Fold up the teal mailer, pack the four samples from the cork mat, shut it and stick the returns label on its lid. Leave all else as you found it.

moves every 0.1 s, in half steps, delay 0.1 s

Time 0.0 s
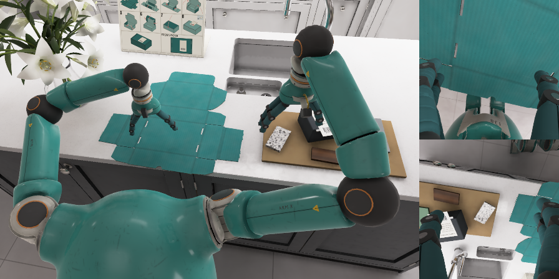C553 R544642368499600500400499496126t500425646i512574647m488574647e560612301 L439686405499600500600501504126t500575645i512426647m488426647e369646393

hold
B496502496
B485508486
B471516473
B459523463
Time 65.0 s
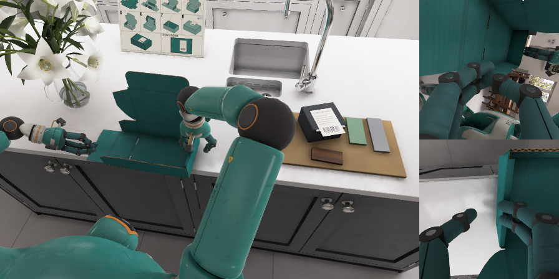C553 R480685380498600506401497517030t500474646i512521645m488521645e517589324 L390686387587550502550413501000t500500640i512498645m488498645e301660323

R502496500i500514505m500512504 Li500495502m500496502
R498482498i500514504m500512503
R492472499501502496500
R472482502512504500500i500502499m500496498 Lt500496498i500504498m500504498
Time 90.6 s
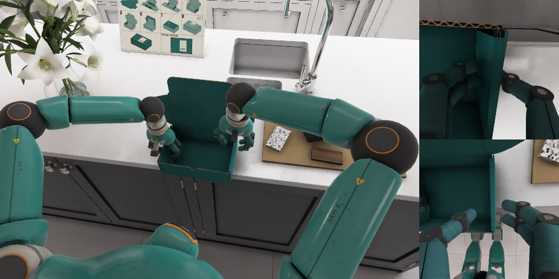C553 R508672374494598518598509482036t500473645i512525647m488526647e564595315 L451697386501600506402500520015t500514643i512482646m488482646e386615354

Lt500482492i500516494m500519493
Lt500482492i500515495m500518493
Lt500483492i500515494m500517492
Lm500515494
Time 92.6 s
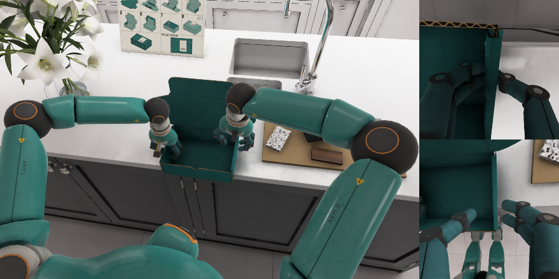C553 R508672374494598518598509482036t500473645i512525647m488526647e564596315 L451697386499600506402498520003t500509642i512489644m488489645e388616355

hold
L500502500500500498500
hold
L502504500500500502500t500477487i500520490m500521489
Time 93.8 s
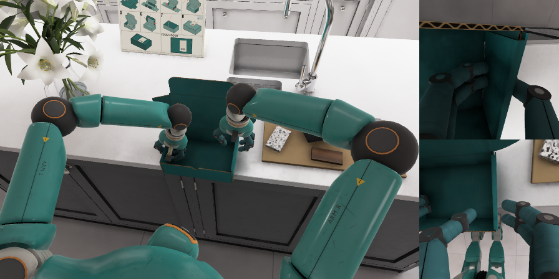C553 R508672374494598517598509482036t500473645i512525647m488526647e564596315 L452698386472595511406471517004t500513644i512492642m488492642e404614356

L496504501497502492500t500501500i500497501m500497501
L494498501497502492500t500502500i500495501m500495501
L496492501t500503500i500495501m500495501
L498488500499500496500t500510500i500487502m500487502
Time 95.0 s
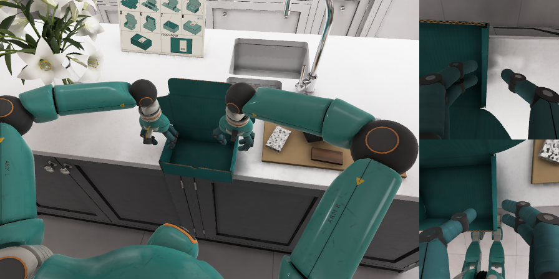C553 R508672374494598518598509482036t500473645i512525647m488526647e564596315 L448681387501600505402500519033t500526645i512476646m488475647e382608351

L476522505
L492526501
L500528500
L498536500i500498501
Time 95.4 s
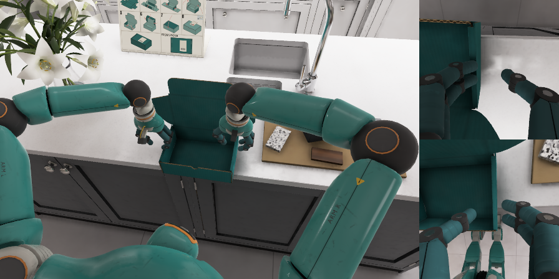C553 R508672374494598518598509482036t500473645i512525647m488526647e564595315 L445683387503600506402501520031t500526646i512478645m488477646e380609351

L494536501i500496503
L492536501i500494504m500496502
Li500492505m500494503
Li500491505m500492503
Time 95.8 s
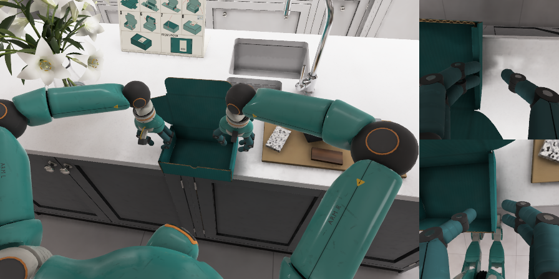C553 R508672374494598517598509482036t500473645i512525647m488526647e564596315 L446683387504600505402503520028t500526646i512481643m488480644e380610351

L494530501i500489506m500491504
L494518501i500488506m500490504
L494502501i500487506m500490504
L494488501i500488505m500491503
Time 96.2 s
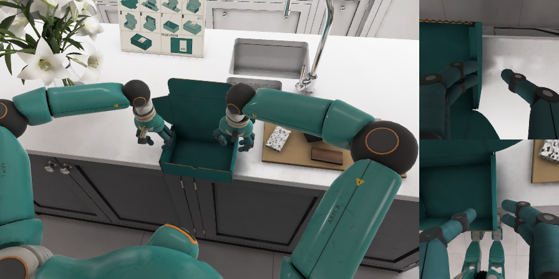C553 R508672374494598517598509482036t500473645i512525647m488526647e564596315 L445683387503600504402502519034t500526646i512476646m488474647e380609351

R500502502 L496474497501506504500i500495502m500498501
R503526506500498500500 L486456484503530504500t500496499i500505498m500507498
R503550508 L470448470501558506500t500491498i500513496m500512497
R503554508 L462448461499572506500t500498500i500506498m500505499
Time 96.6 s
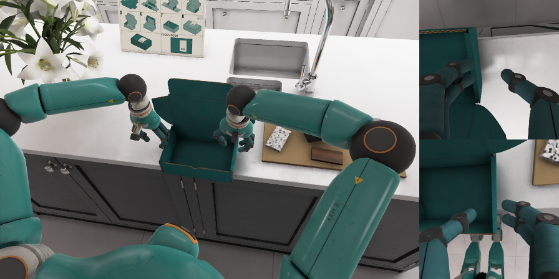C553 R508677375494598517598509483036t500473645i512525647m488526647e564598317 L441674384501600505409499541030t500523645i512475647m488476647e376606348

R501544506 L460452459499576506500t500496499i500505499m500504499
R500538502 L458458459497580504500t500504501i500499500m500498500
R500536500 L456464457497584504500e456488470
R500534500 L456474456496584503500
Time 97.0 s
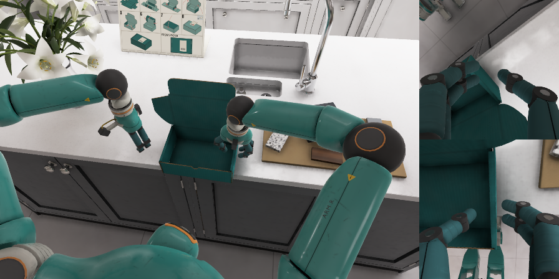C553 R508686376494598517598509483036t500473645i512525647m488526647e564602319 L432664374500600503448497586027t500523645i512478646m488478646e365603341

R500536500 L456482456496586503500
R500538500 L456492456496586503500
R500532500t500504500i500496500m500496500 L460494459496578501500
R500520500t500505500i500495500m500495500 L474496475496548501500
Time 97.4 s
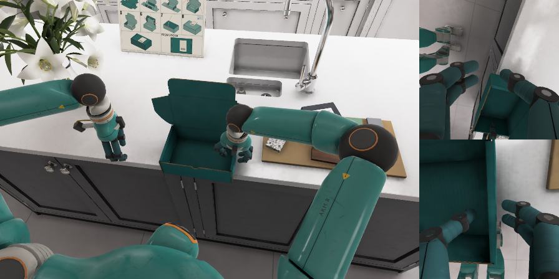C553 R508693376494598517598509483035t500473645i512525647m488526647e563606321 L423661364500600501509499600030t500524645i512478646m488477646e355604334

Rm500495500
Rt500505500i500495500m500495500 L500502500
Rt500505500i500495500m500495500 L502502502500500500500
Rt500505500i500495500m500495500 L500502500
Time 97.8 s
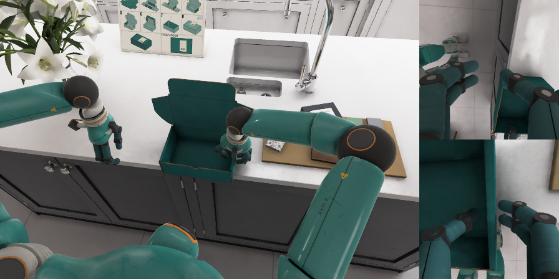C553 R508694376494598517598509483022t500480645i512519647m488520647e563606321 L422661363500600500516500599030t500524645i512478646m488477646e354604334

Rt500505500i500495500m500495500
Rt500505500i500495500m500495500
Rt500505500i500495500m500495500
Rt500505500i500495500m500495500
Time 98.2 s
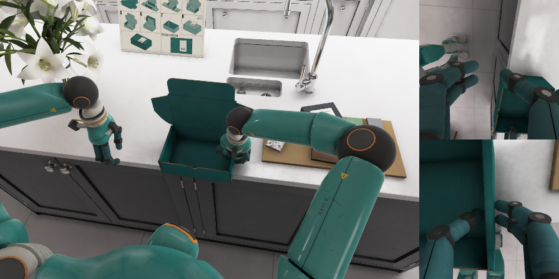C553 R508694376494598517598509483011t500486645i512514647m488514647e563606321 L422661363500600500516500599030t500524645i512478646m488477646e354604334

Rt500505500i500494500m500495500
Rt500505500i500499500m500494500
Rt500506497i500494497m500494497
Rt500519489i500484492m500485492
Rt500530480i500475486m500476486
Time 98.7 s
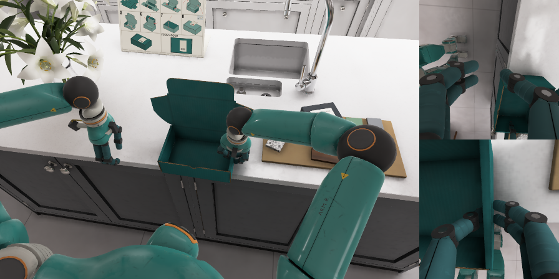C553 R508694376494598517598509483006t500488646i512512647m488511647e563606321 L422661363500600500516500599030t500524645i512478646m488477646e354604334

Rt500532479i500474486m500475486
R502500502
R506500513t500530480m500475487
R512500527500498500500
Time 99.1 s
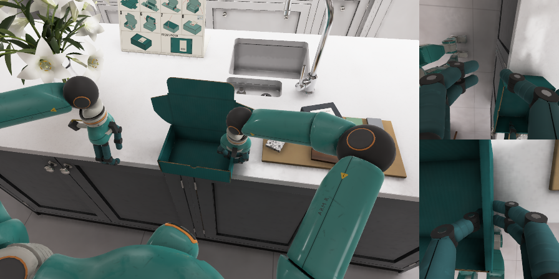C553 R509694376494598517598509483003t500490644i512510646m488510646e563606322 L422661363500600500516500599030t500524645i512478646m488477646e354604334

R513500535e491506509
R515500536
R515498534500500500500
R513498535500498500500
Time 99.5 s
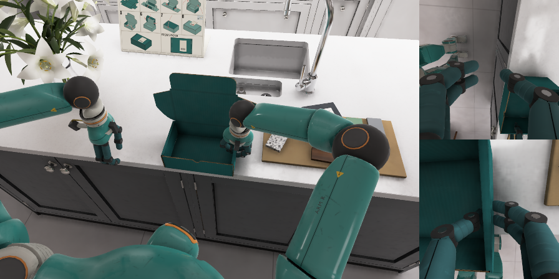C553 R512694384494598517598508484003t500490644i512510646m488510646e561608324 L422661363500600500516500599030t500524645i512478646m488477646e354604334

R513500535
R515500534
R515500534
R512500531t500524486i500481491m500481491
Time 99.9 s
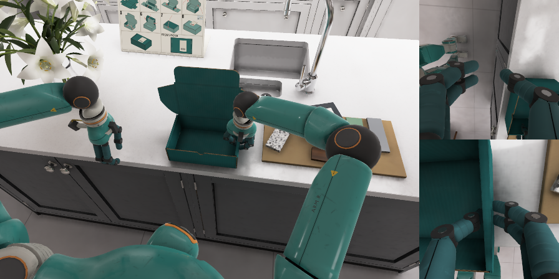C553 R514694392494598517598508485003t500490644i512510646m488510646e559612326 L422661363500600500516500599030t500524645i512478646m488477646e354604334

R507502519500498500500t500509496i500493497m500493497
R503498508t500499500i500501500m500501500
R500472500t500498500i500502500m500502500
R500442498t500497500i500503500m500503500
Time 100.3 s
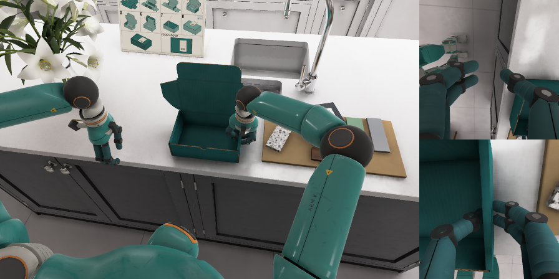C553 R516693395494598516599508486006t500488645i512512646m488512646e559612326 L422661363500600500516500599030t500524645i512478646m488477646e354604334

R500426498t500497500i500504500m500504500
R505426495500502500500t500496500i500504500m500504500
R525436478498504500500t500487500i500512500m500512500e520462469 L492500499
R552444463498510502500t500495500i500504500m500504500 L483500496
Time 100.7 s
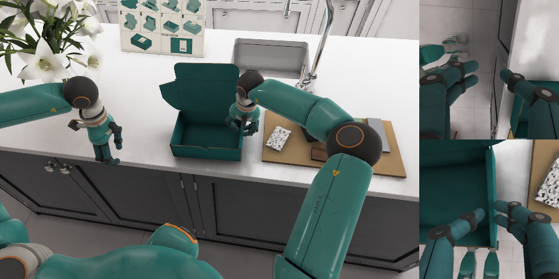C553 R516678394494598517598508485015t500484645i512516646m488516646e561604322 L422661363500600500516500599030t500524645i512478646m488477646e354604333

R574460462496528503500t500489500i500511500m500511500 L479500493
R587476468494548503500t500485500i500515500m500515500 L479500493
R592488476492558503500t500477500i500523500m500523500 L479500497
R592492480492562503500t500473500i500527500m500527500 L479500497
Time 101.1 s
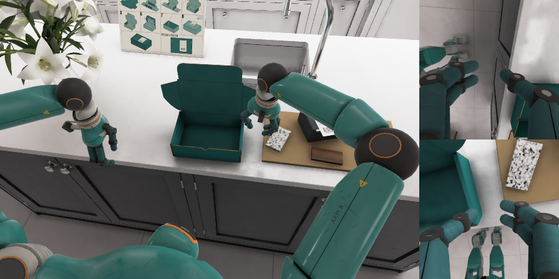C553 R533670387497599515591509460043t500469645i512529646m488529646e571601312 L417661362500600500516500599030t500524645i512478646m488477646e350605330

R592494480492566503500t500473500i500529500m500529500e526494468 L477500495
R592492480492566503500t500472500i500528500m500529500e522492469 L479500495
R594492479492564503500t500478500i500521500m500523500e521496473 L479500495
R594496479492564503500i500514500e519500477 L479500495e487498482
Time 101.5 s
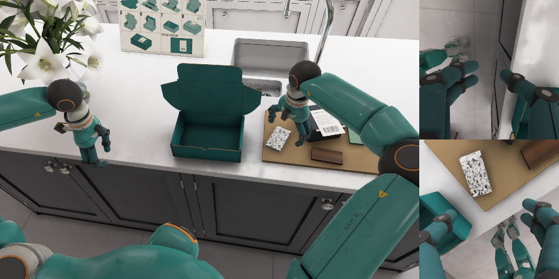C553 R554668382500599510561508421110t500436646i512563647m488563647e576600305 L413661361500600500516500599030t500524645i512478646m488477646e346606326

R592494482494564503500i500508499m500507499 L479500495
R592492482494564503500t500497500i500504500 L479498495
R592496480492564503500m500501500 L477502495
R592494482492564503500 L479500495
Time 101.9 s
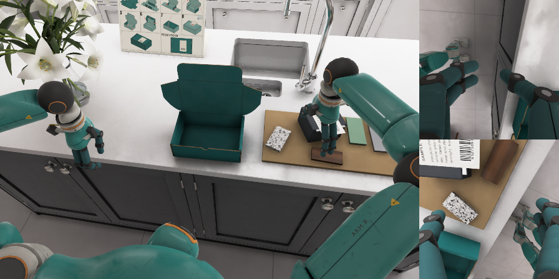C553 R574667378501600505515505401126t500426646i512574646m488574646e580601301 L408661359500600500516500599030t500524645i512478646m488477646e343606322

R594494481492564503500 L479500495
R586496480492560503500 L481500494
R553498487496536503500 L488500498
R516500496498512500500
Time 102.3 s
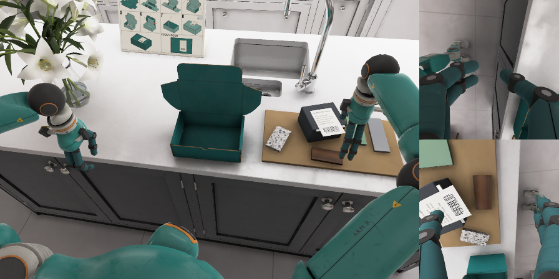C553 R593666374499600499470499405126t500425646i512574647m488574647e582604301 L404661358501600500516500599030t500524645i512478646m488477646e341606319

hold
hold
hold
hold
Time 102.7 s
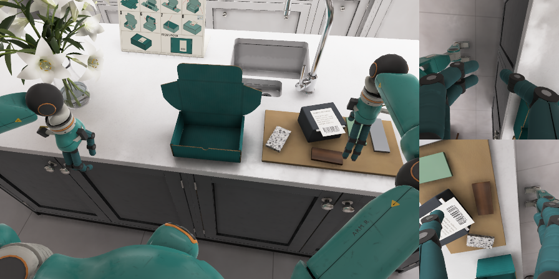C553 R594666374500600499469498405126t500425646i512574647m488574647e581604302 L404661358500600500516500599030t500524645i512478646m488477646e341606319

L500498498
L500498498
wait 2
B501499501
B503494503
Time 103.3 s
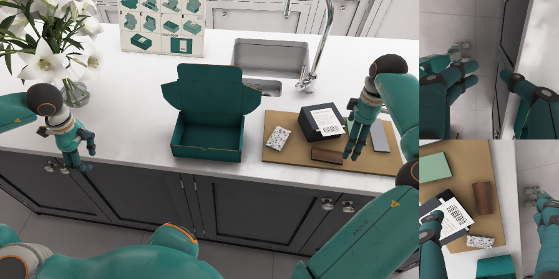C553 R594666375500600499469499405126t500425646i512574647m488574647e581604302 L404661358500600500516500599030t500524645i512478646m488477646e341606319

B505488506
R506502501 B508482509
B511476512
B513472514
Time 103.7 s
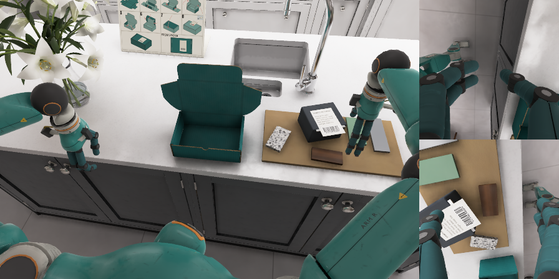C553 R599665380500600499471499404126t500425646i512574647m488574647e588604307 L409661358501600500513500599030t500524645i512478646m488477646e347606318

B515469516
B516467517
B516466517
B516466517
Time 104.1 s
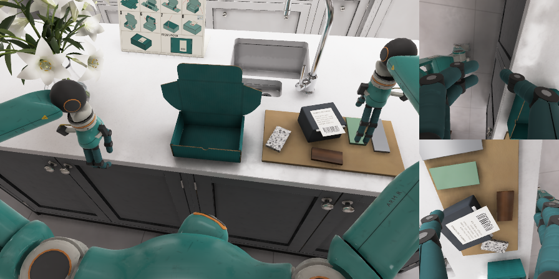C553 R608666392500600499476498403126t500425646i512574647m488574647e601604318 L419661360500600500508500600030t500524645i512478646m488477646e359606317

B516468517
B514470516
B512474513
B510479511
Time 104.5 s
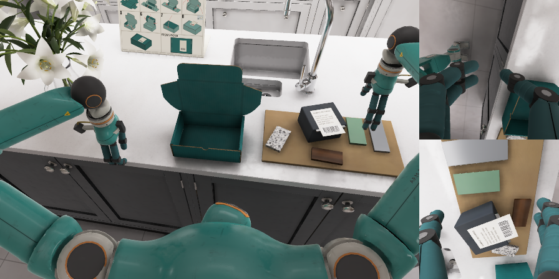C553 R616666403500600498481498402126t500425646i512574647m488574647e612604329 L429661363500600500504500600030t500524645i512478646m488477646e371606316

B508484508
B505490505
B502496502
hold
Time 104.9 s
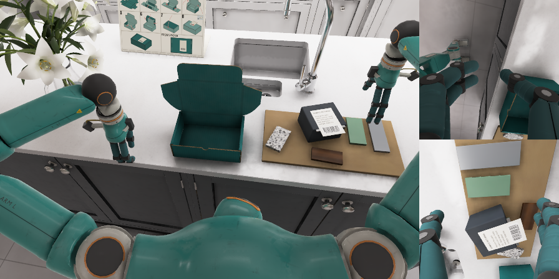C553 R618666407500600498483498402126t500425646i512574647m488574647e616604333 L432661364500600500502500600030t500524645i512478646m488477646e375606316

hold
R502536500
R508574501
R512588498
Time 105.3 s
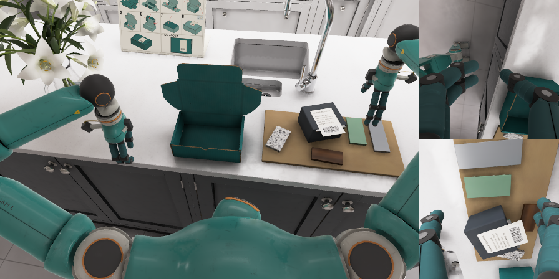C553 R618674407500600498483498402126t500425646i512574647m488574647e617606334 L432661363500600500502500600030t500524645i512478646m488477646e375606316

R510580499502498500500
R506572499
R504564499
R502552500
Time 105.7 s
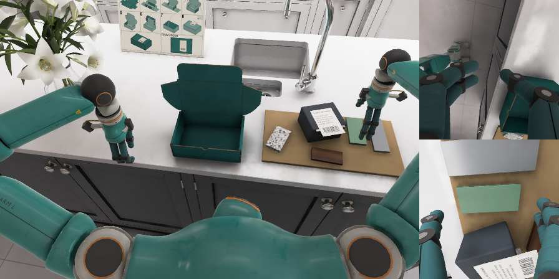C553 R620690406500600499484499401126t500425646i512574647m488574647e619613335 L432661363500600500502500600030t500524645i512478646m488477646e375606316

R500540500
R500534500
R500530500
R500518502
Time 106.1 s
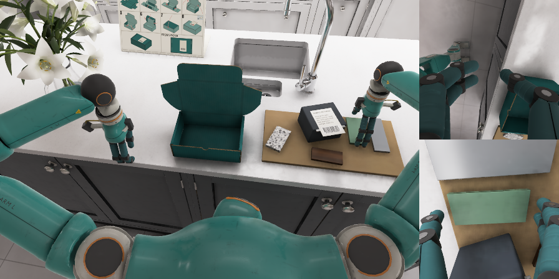C553 R620698406500600499483499401126t500425646i512574647m488574647e619616336 L432661363500600500502500600030t500524645i512478646m488477646e375606316

hold
hold
hold
R500506498
R500510500
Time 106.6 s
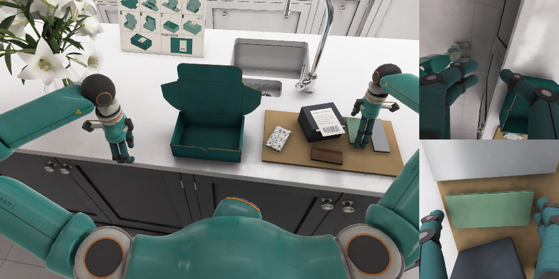C553 R620699406500600499484499401126t500425646i512574647m488574647e619617336 L432661363500600500502500600030t500524645i512478646m488477646e375606316

R500508500
hold
hold
R500506500
R500512500
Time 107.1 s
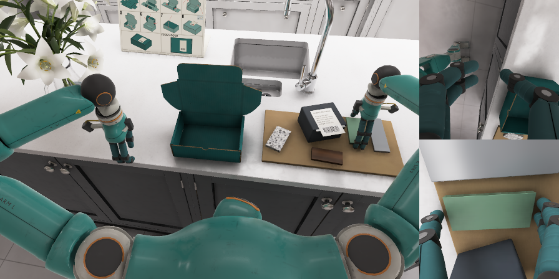C553 R620700406500600499483499401126t500425646i512574647m488574647e619617336 L432661363500600500502500600030t500524645i512478646m488477646e375606316

hold
hold
R500506500
R500502498i500495500m500495500
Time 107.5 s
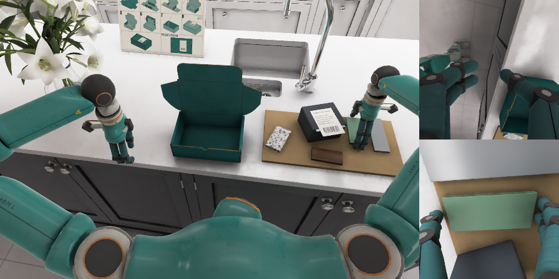C553 R620700407500600499484499401126t500424645i512575646m488575646e618618337 L432661363500600500502500600030t500524645i512478646m488477646e375606316

Ri500487500m500487500
hold
Rt500502501i500494501m500494501
R502504502t500508503i500499502m500499502
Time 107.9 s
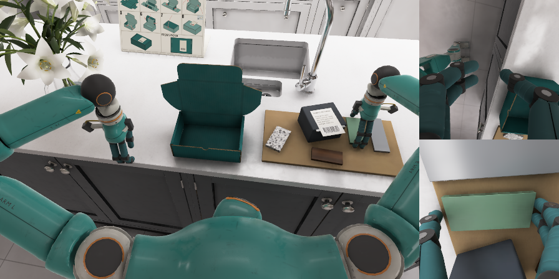C553 R620700406500600498484498401125t500424645i512566646m488566646e618618337 L432661363500600500502500600030t500524645i512478646m488477646e375606316

hold
R502502500t500510502i500496502m500496502
R502484498i500495501m500495501e499484496
R501460496
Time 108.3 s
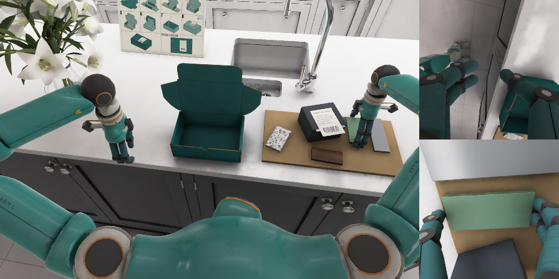C553 R620700407500600499484499401120t500429647i512566648m488566648e618616337 L432661364500600500502500600030t500524645i512478646m488477646e375606316

R500426498t500505501i500496501m500496501
R496400499t500506501i500495501m500495501
R477402495t500507501i500494501m500494501
R452420488t500509501i500493501m500493501
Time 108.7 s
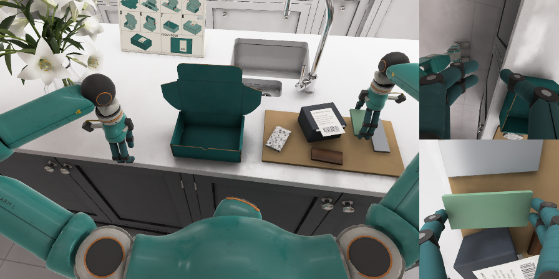C553 R619682406500600500483500401116t500432647i512565648m488565648e618608333 L432661363500600500502500600030t500524645i512478646m488477646e375606316

R423452484t500510502i500492501m500492501
R402480479t500512502i500491501m500491501e489468493
R394496478t500513502i500490501m500490501
R392496476t500515503i500489502m500489502
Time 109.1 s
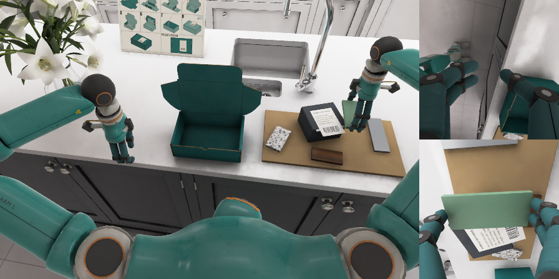C553 R602674402500600499483499401115t500432646i512564647m488564647e617601331 L432661363500600500502500600030t500524645i512478646m488477646e375606316

R392500476
R392496478t500517503i500488502m500487502
R392498476t500518503i500487502m500486502
R392498476e461476521
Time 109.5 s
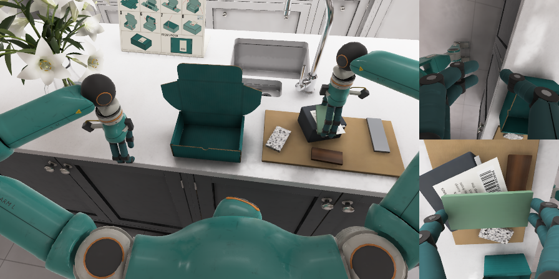C553 R578673396500600499483499401115t500432646i512564647m488564647e612598334 L432661364500600500502500600030t500524645i512478646m488477646e375606316

R392496476t500520503i500485502m500485502
R390496478500498500500
R391500484500484500500t500522503i500483502m500483502
R392500492502468500500
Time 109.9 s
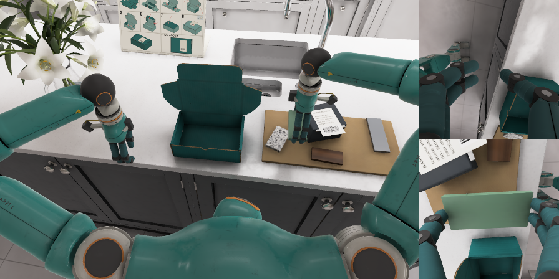C553 R554673391501600499485499401114t500432646i512564647m488564647e600593340 L432661363500600500502500600030t500524645i512478646m488477646e375606316

R395502502502452498500t500524503i500482502m500482502
R400504509502438498500e427504542
R405506515502430498500t500525503i500481502m500481502
R405504515502428498500
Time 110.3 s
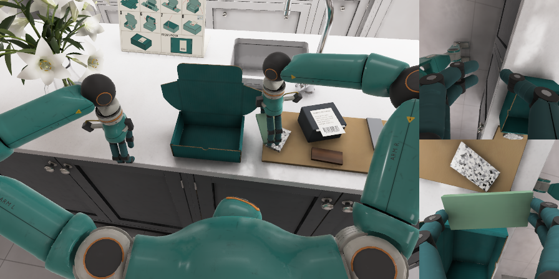C553 R532673392502600501525500403114t500433646i512564647m488564647e585594349 L432661364500600500502500600030t500524645i512478646m488477646e375606316

R405502515502430498500
R407506515501430496500
R407506515504430497500
R407504515504430497500
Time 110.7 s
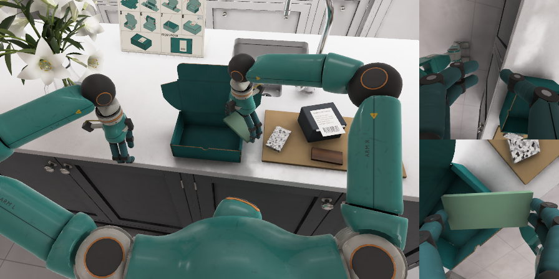C553 R511674395504600504572500430114t500432646i512564647m488564647e568599355 L432661363500600500502500600030t500524645i512478646m488477646e375606316

R407506515504428497500
R411512512504432497500
R431532509502446498500
R453554508502464498500
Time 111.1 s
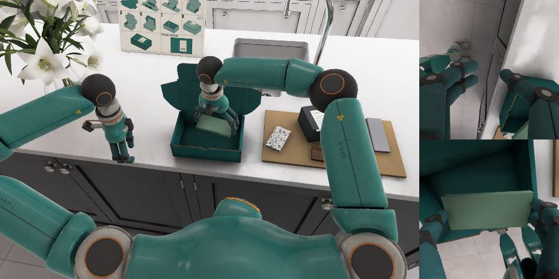C553 R491676398503600508597499475114t500432646i512564647m488564647e552607358 L432661363500600500502500600030t500524645i512478646m488477646e375606316

R476566505502482500500e475534507
R494568501e491530505
R500566500e497530506
R500564500
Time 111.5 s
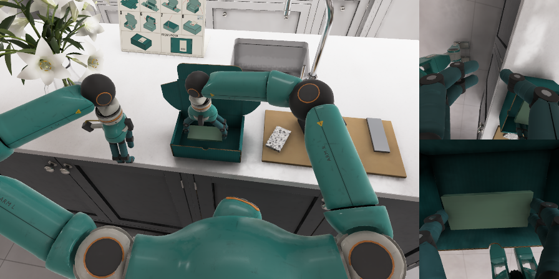C553 R487690399503600509599498487114t500432646i512564647m488564647e548614359 L432661364500600500502500600030t500524645i512478646m488477646e375606316

R500548500
R500528502
R500522500
R502520500t500519503i500486502m500486502
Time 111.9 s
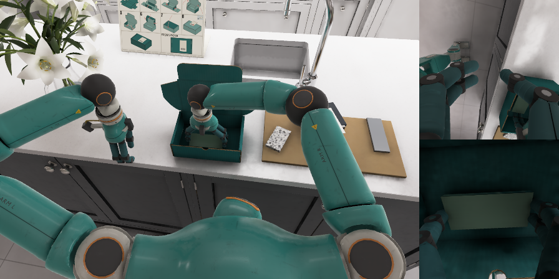C553 R487700399503600509599499486114t500432646i512564647m488564647e548619360 L432661364500600500502500600030t500524645i512478646m488477646e375606316

R500512500t500506501i500495501m500495501
Rt500499500i500501500m500501500
Rt500498500i500502500m500502500
Rt500497500i500503500m500503500
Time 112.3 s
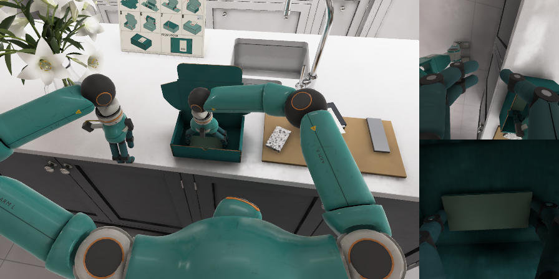C553 R487702399502600509599499486117t500430645i512565647m488565646e548620360 L432661363500600500502500600030t500524645i512478646m488477646e375606316

Rt500497500i500504500m500504500
Rt500496500i500506500m500507500
Rm500507500
Rt500497500
